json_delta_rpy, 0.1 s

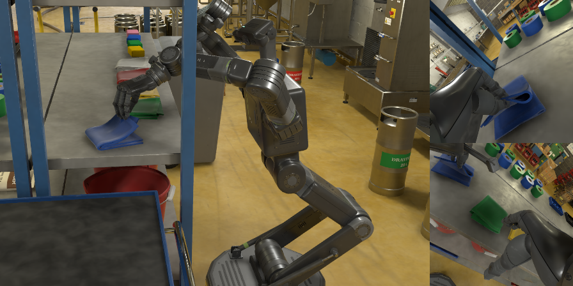R 367 53 1202, 0 0 -100, 100 0 0, 96, tips 15 -12 123, 21 106 124, 4 106 125, -13 107 122, -28 104 102. L 597 283 1123, 30 9 -95, -91 -28 -31, 0, tips 16 -37 126, 21 -53 126, 5 -51 126, -12 -47 122, -28 -49 110. Camera 613 1816 1675, -18 -90 -39, -98 18 3

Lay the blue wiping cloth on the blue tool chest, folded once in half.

{}
